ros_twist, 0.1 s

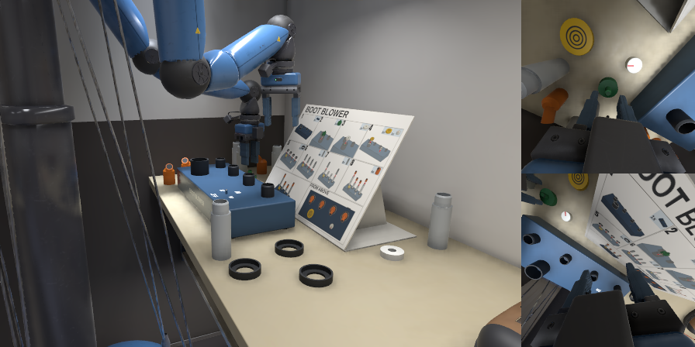R 402 -216 228, 5 0 -100, 39 -92 2, 64. L 523 4 74, 0 0 -100, -100 3 0, 36. Base. Camera -394 -816 330, 74 63 -24, 65 -76 1

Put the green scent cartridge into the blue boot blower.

right_twist: {linear: {x: 0.000, y: 0.000, z: 0.000}, angular: {x: 0.00, y: 0.00, z: 0.00}}
right_gripper: {position: 0.064}
left_twist: {linear: {x: 0.001, y: 0.000, z: -0.026}, angular: {x: 0.00, y: 0.00, z: 0.00}}
left_gripper: {position: 0.036}
cmd_vel: {linear: {x: 0.000, y: 0.000}, angular: {z: 0.00}}
